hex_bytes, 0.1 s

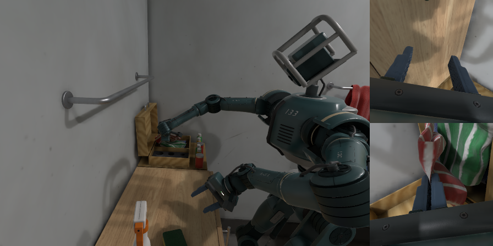R -95 463 1241, 0 47 88, -1 88 -47, 3. L 72 485 630, -66 69 29, -63 -72 28, 58. Base. Camera 585, 1 30 95, 100 -3 0

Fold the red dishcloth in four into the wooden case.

800800800800800800FFF800800800800800800782800800800
